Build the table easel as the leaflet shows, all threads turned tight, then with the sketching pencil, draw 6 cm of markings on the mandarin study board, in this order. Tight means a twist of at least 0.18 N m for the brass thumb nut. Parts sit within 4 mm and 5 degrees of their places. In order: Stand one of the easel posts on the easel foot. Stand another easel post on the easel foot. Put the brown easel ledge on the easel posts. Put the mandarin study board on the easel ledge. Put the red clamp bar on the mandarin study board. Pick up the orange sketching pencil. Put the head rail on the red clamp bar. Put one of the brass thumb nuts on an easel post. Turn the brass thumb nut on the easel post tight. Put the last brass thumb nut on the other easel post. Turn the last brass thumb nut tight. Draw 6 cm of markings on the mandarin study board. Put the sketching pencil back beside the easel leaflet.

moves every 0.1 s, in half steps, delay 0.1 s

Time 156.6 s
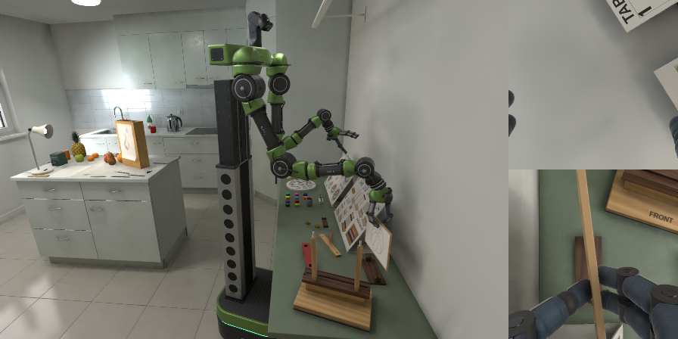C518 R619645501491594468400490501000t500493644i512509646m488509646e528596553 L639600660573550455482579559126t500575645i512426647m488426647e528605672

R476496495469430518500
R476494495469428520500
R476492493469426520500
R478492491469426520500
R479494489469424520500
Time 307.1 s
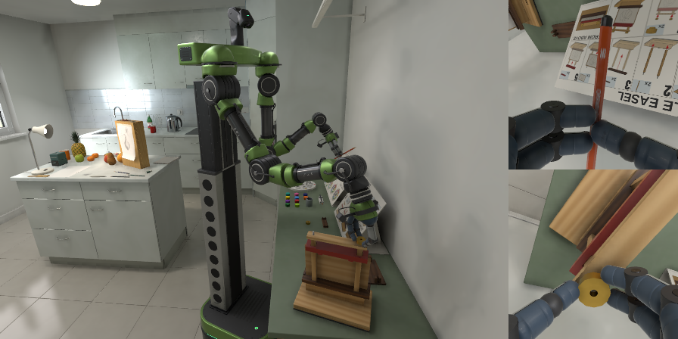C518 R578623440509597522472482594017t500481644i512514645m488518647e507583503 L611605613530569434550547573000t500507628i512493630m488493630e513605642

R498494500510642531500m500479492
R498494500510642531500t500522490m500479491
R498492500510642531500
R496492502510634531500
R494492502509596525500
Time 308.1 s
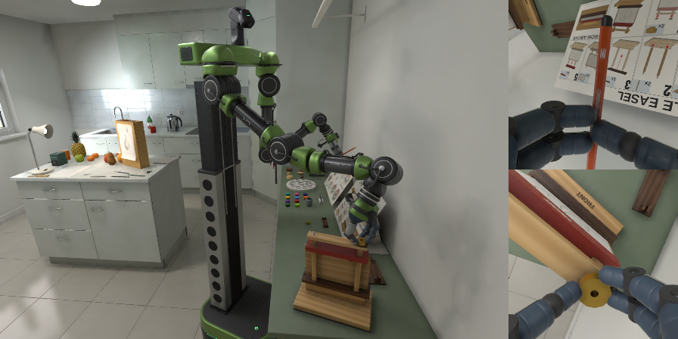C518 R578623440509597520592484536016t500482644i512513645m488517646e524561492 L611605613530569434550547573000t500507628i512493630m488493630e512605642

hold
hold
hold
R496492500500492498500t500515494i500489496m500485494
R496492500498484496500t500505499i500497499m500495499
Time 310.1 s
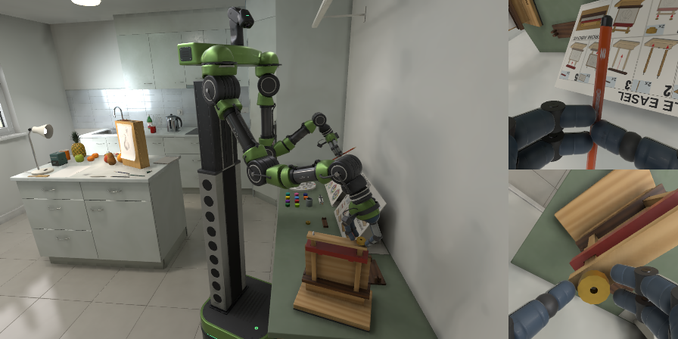C518 R578622439508598520438489578030t500476645i512523646m488524646e504585503 L611605613530569434550547573000t500507628i512493630m488493630e513605642

hold
R498498502
Rt500499500
hold
hold
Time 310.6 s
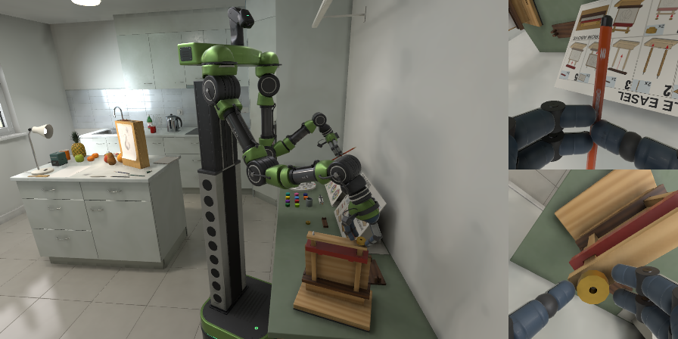C518 R578622440509598520438490577031t500475645i512524646m488524646e504585503 L611605613530569434550547573000t500507628i512493630m488493630e513605642

hold
R500500502500504500500t500501500i500499500m500498500
R502502502500506502500t500504500i500496500m500495500
R502502502502510502500
R500500502502512502500i500496500m500495500
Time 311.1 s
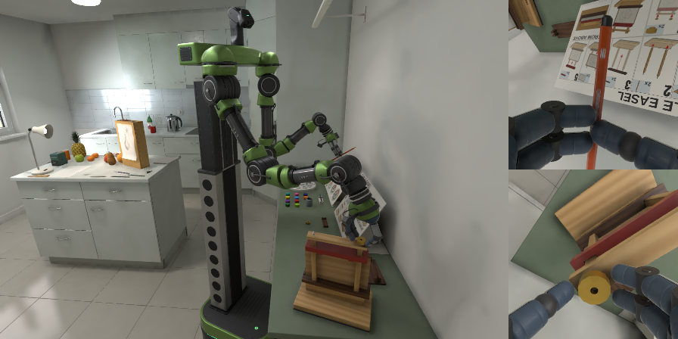C518 R578622440509598520439489579028t500477645i512522646m488521647e504585503 L611605613530569434550547573000t500507628i512493630m488493630e513605642

R498500502502522504500t500504500i500496500m500496500
R496498502504536508500i500496500
R496498504507570516500t500501501m500499500
R496498504509602523500t500509497i500494498m500491497
R498496502511626527500t500520491i500486494m500482493
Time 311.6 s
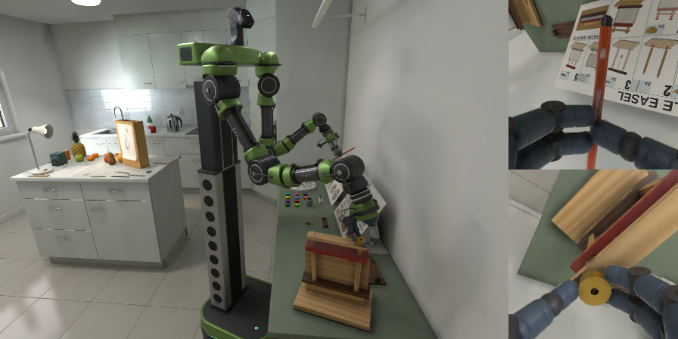C518 R578623440508597522464483592021t500479646i512517646m488519647e507583503 L611605613530569434550547573000t500507628i512493630m488493630e513605642

R498496500510638529500t500526486i500482492m500478490
R498494500510640531500t500522489i500484493m500482492
R498494500510642533500i500483493m500480492
R498492500510642533500t500521490
R496492500510634531500
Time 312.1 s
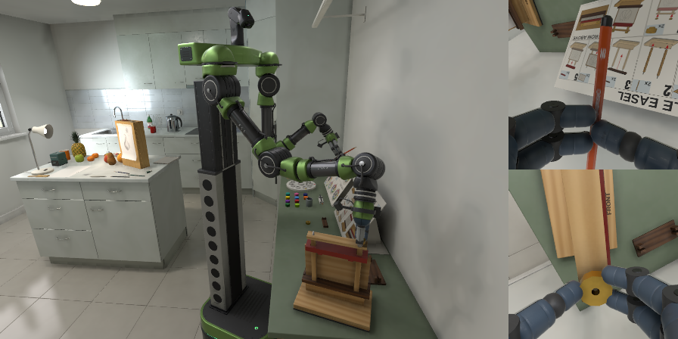C518 R578623440510597522559477578015t500483644i512515645m488516646e519570497 L611605613530569434550547573000t500507628i512493630m488493630e513605642

R494492500507596522500
hold
R494494502502520506500
hold
hold
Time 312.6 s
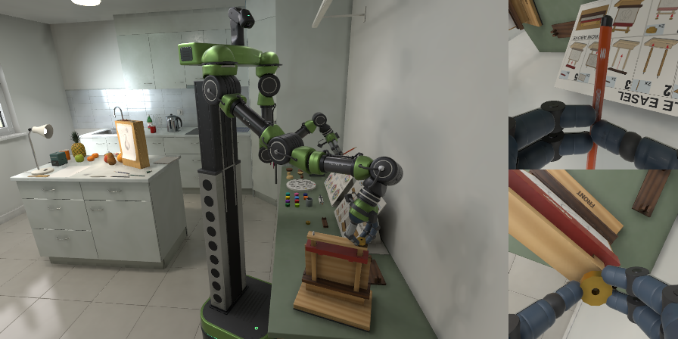C518 R578623440509597521592484537015t500483644i512515645m488516646e524561492 L612605613530569434550547573000t500507628i512493630m488493630e512605642

hold
hold
R498492502500492498500t500514494i500489496m500487495
R498492504498484496500t500503499i500497499m500497499
R496490502496474494500t500499500i500501500m500501500
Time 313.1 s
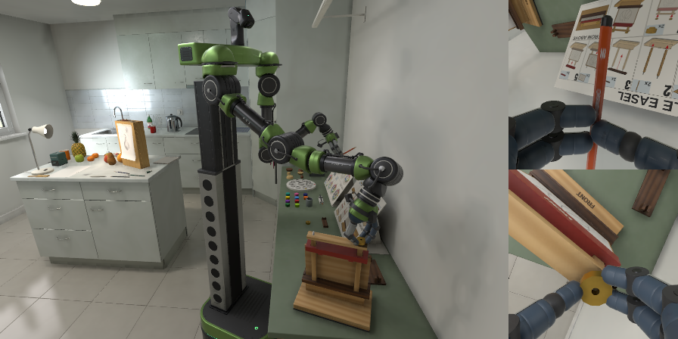C518 R578623440509597521591483537016t500483644i512516645m488516646e524561492 L611605613530569434550547573000t500507628i512493630m488493630e512605642

R496490502496462492500t500498500i500502500m500503500
R498490500493430486500t500497500i500503500m500503500
R498496502491396479500i500503500m500503500
R498500502487372473500
R498500502486364471500i500501500
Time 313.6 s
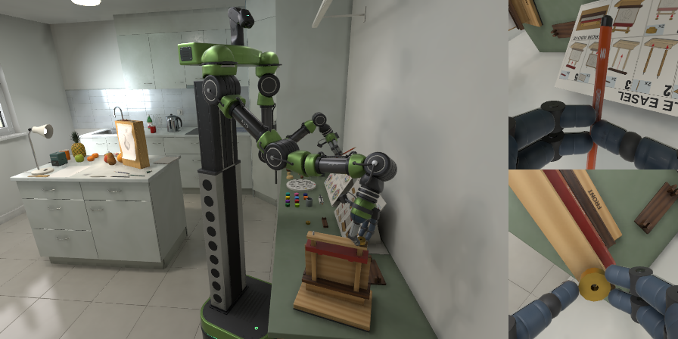C518 R578621439509597522563478574024t500478644i512519646m488520646e518572498 L611605613530569434550547573000t500507628i512493630m488493630e512605642

R496500500486360471500
R498500500486360469500t500499500i500502500m500502500
R498502502486360469500t500498501
R498502500486368469500m500502500
R498502500489404477500i500502501
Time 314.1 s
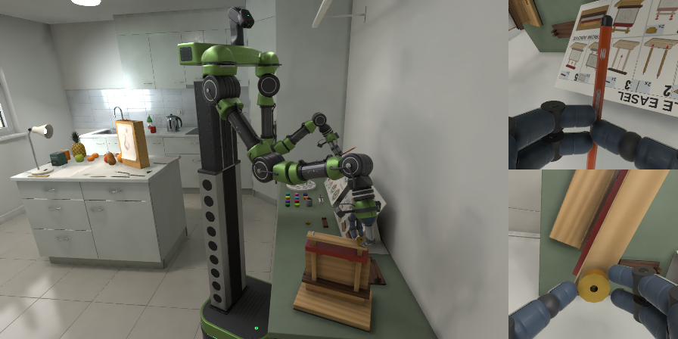C518 R578622440508597522477481595027t500478644i512521646m488522646e508582503 L611605613530569434550547573000t500507628i512493630m488493630e513605642

R498500500t500499500
Rt500499500i500502501
hold
hold
hold
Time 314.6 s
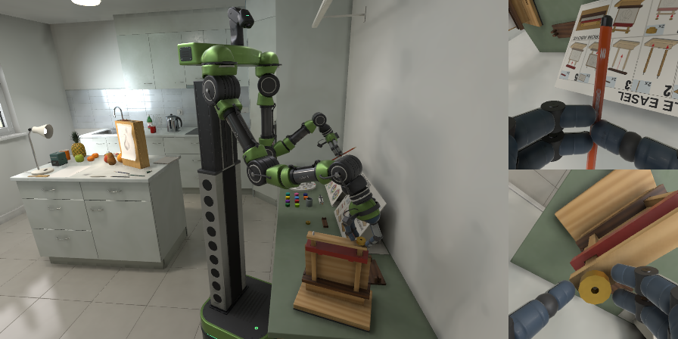C518 R578622439508598520438489578031t500476645i512524647m488523647e504585503 L611605613530569434550547573000t500507628i512493630m488493630e513605642

hold
hold
hold
hold
R498500502500502500500t500504500i500495500m500495500
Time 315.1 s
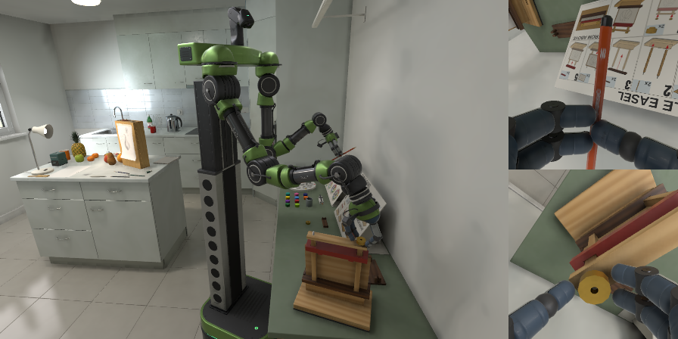C518 R578622439509597521438489578031t500476645i512524647m488523647e504585503 L611605613530569434550547573000t500507628i512493630m488493630e513605642

R500502502500504500500
R500502504500508502500t500504500i500495500
R498500504500512502500t500504500i500495500m500496500
R498498504502522504500t500502499i500498499m500498499
R496498502504538508500t500513495i500490496m500489496
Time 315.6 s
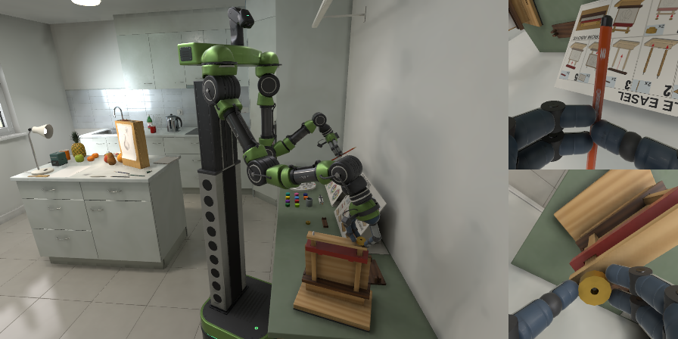C518 R578623440509598520442488581021t500480645i512518647m488519647e504585503 L611605613530569434550547573000t500507628i512493630m488493630e513605642

R496498504507570514500t500523489i500483492m500481492
R496498502509602523500t500526487i500481492m500479491
R498496502511626527500i500480492m500479492
R498494500510638531500t500524488m500479491
R500494502510642531500t500524488i500479491m500478491
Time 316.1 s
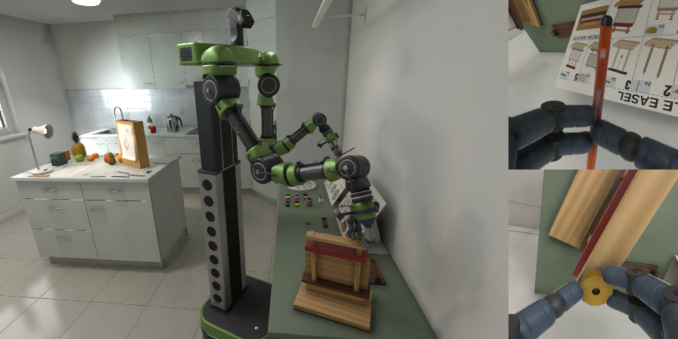C518 R578623440509597522501478598015t500483643i512515645m488517646e511580502 L611605613530569434550547573000t500507628i512493630m488493630e513605642

R498494500510642531500
R498492500510642531500
R496492500510634531500
R494492502509596525500t500523489i500481492m500479492
R494492502505552514500
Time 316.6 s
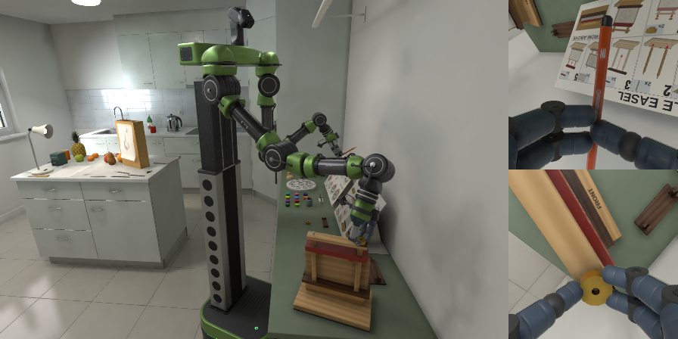C518 R578623440510597521585481549015t500483643i512515645m488517646e523563493 L611605613530569434550547573000t500507628i512493630m488493630e513605642

hold
hold
hold
Rt500522490i500482493m500481492
hold
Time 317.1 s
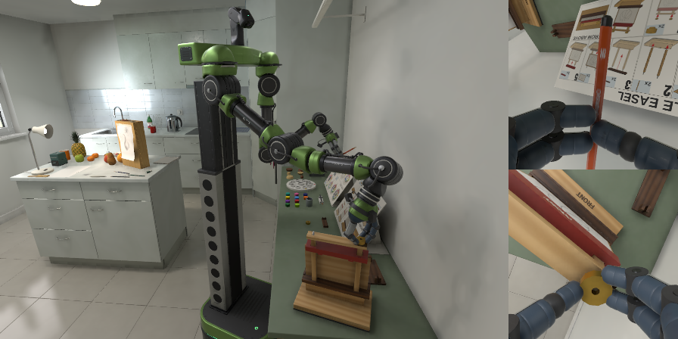C518 R578622440509597521592484536015t500483643i512515645m488517646e524560492 L611605613530569434550547573000t500507628i512493630m488493630e512605642

hold
R498496502
Rt500521491i500483493
Rm500482492
hold
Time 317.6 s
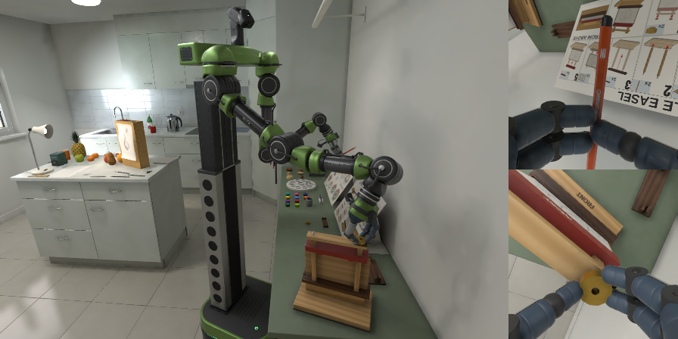C518 R578622440509597521592484536016t500483644i512515645m488516646e524560492 L611605613530569434550547573000t500507628i512493630m488493630e512605642

Rt500520491
Ri500484493m500483493
hold
hold
R498496504498496500500t500514494i500489496m500488495
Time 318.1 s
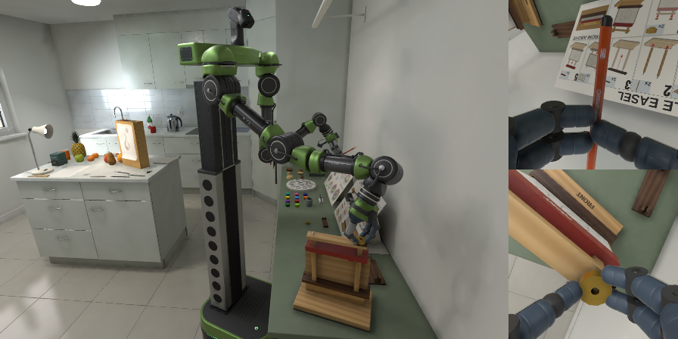C518 R578622440509597521592484536016t500483644i512515645m488516646e524560492 L611605613530569434550547573000t500507628i512493630m488493630e512605642

R498496502498490498500t500504499i500497499m500496499
R496494502498482496500t500499500i500501500m500501500
R496494500498470494500t500498500i500502500m500502500
R496494500495436486500t500497500i500503500m500503500
R498494500491400477500i500503500m500503500
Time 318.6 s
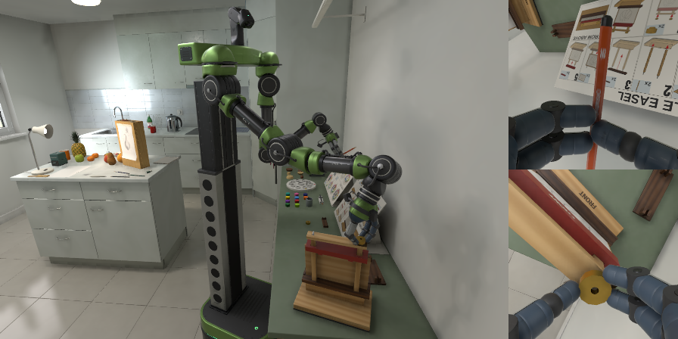C518 R578622440509597521586482547021t500480644i512518646m488519646e522564494 L611605613530569434550547573000t500507628i512493630m488493630e512605642

R498498502487374473500t500498500
R498500504485372473500
R496500502489406481500i500502500m500502500
R496500502493448490500t500499500i500503500m500502500
Rt500498500m500502500
